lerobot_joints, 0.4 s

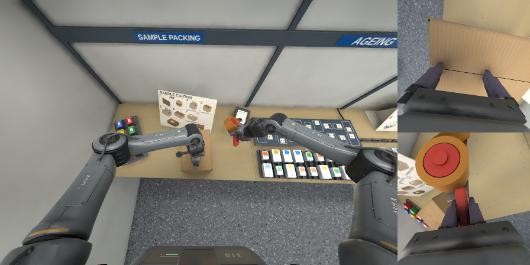R joints 67 48 -98 89 -43 -6 -28, 519 -220 1044, 20 33 -92, -43 -82 -38, 26. L joints 62 11 -98 83 -73 -25 70, 396 16 1005, 0 0 -100, 100 2 0, 94. Torso joints 692. Base. Head 0 67. Camera 218 0 1801, 39 0 -92, 0 -100 0
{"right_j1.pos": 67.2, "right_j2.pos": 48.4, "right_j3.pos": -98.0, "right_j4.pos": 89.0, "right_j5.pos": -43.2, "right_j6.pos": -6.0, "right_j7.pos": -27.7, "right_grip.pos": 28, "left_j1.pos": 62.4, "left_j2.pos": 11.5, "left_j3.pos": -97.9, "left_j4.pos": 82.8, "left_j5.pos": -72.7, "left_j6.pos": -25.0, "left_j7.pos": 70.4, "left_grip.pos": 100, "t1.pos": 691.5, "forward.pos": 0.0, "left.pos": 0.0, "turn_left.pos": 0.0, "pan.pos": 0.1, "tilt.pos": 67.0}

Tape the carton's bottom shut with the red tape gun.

{"right_j1.pos": 69.4, "right_j2.pos": 43.7, "right_j3.pos": -88.9, "right_j4.pos": 79.6, "right_j5.pos": -52.4, "right_j6.pos": 10.9, "right_j7.pos": -9.8, "right_grip.pos": 0, "left_j1.pos": 62.1, "left_j2.pos": 11.5, "left_j3.pos": -98.1, "left_j4.pos": 82.5, "left_j5.pos": -72.2, "left_j6.pos": -25.1, "left_j7.pos": 70.1, "left_grip.pos": 100, "t1.pos": 691.2, "forward.pos": 0.0, "left.pos": -0.2, "turn_left.pos": 0.0, "pan.pos": 0.0, "tilt.pos": 67.0}
